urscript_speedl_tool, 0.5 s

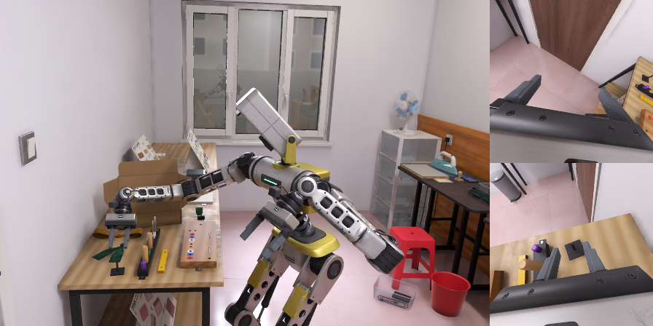R -460 704 1354, 6 70 -72, -100 1 -7, 44. L 42 485 959, -65 68 -34, -46 1 89, 110. Base. Camera 800, 1 26 97, 100 -3 0

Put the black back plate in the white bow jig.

speedl(in_tool([-0.015, 0.001, 0.074, -0.03, 0.00, 0.02]), a=5) # right
rq_move(153) # right
speedl(in_tool([0.000, 0.000, 0.000, 0.00, 0.00, 0.00]), a=5) # left
rq_move(0) # left
set_base([0.000, 0.000, 0.000])
